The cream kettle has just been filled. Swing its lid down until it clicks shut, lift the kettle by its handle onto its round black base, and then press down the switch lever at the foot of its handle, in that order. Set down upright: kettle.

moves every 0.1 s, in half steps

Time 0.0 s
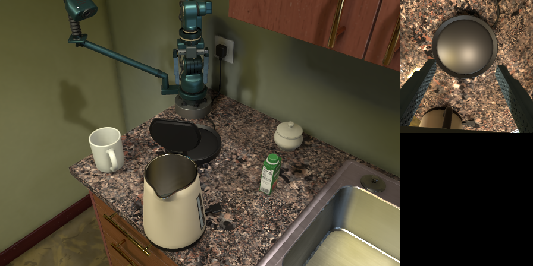C539 R494662514500600500600500506080

R500500500500500500470
R497494477492498499500
R495488443480498499500
R492478406466496497500
R490472381458494497500
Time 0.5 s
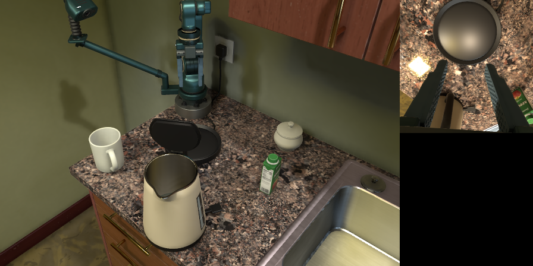C539 R493660505501599489600500507050

R488470367452492497500
R487468362450492496500
R487468360448492496500
R488466358448494494500
R488466358448494494500
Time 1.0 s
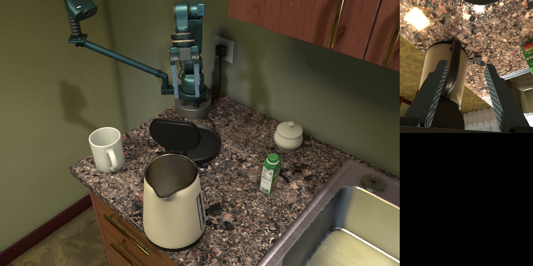C539 R491655481505592460599500512050

R488466358448494494500
R487468362449494492500
R488468369451494492500
R489472387458494494500
R491478412466496495500
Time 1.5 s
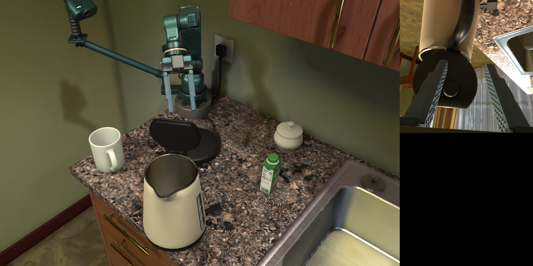C539 R489648453512572432599500517050

R495486443478496497500
hold
hold
hold
hold
R499500496
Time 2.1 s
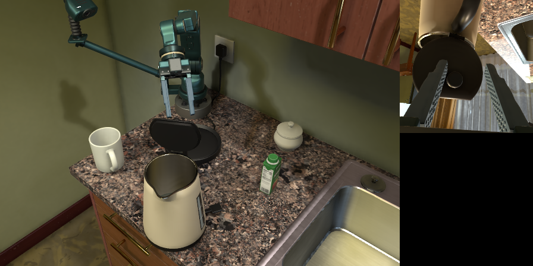C539 R488647447514567427598500518050

R497498481496500499500
R492498460494500499500
R489498442490500498500
R486498431486500498500
R485500427482500497500
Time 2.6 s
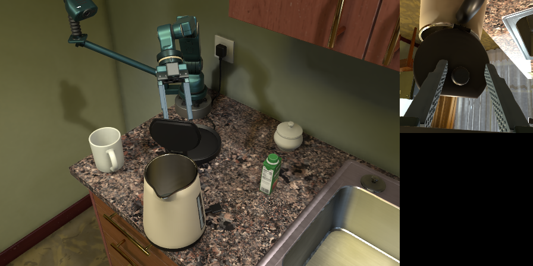C539 R487647440514564424598500519050

R485502425478502497500
R485506425476502496500
R485512425472500496500
R485518427473500494500
R485526429473500494500
